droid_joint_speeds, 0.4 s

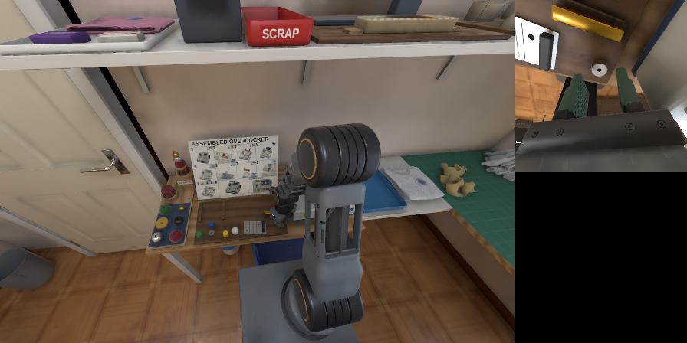R joints -2 22 139 -5 18 -21, 356 2 68, 2 -3 -100, 46 -89 3, 40. Torso joints 521. Base. Camera 19 155 749, 68 -10 -73, -14 -99 0

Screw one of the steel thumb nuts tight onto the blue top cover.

[0.02, 0.00, -0.01, 0.17, 0.05, -1.59, 0.57, 0.000, 0.000, 0.000, 0.000]
